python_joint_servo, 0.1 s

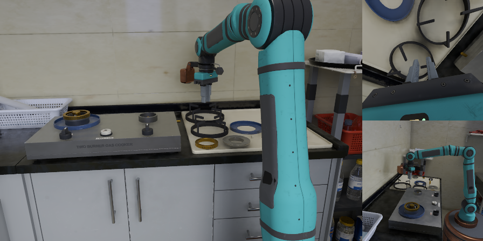R joints -6 8 95 0 77 -36, 731 77 115, 0 0 -100, -67 74 0, 19. Camera -461 302 402, 95 -9 -30, -10 -99 -2
arm.servo_j([-0.113, 0.139, 1.661, 0.005, 1.340, -0.625])
arm.gripper.move(0.019)

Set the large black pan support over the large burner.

arm.servo_j([-0.034, 0.155, 1.666, 0.003, 1.311, -0.725])
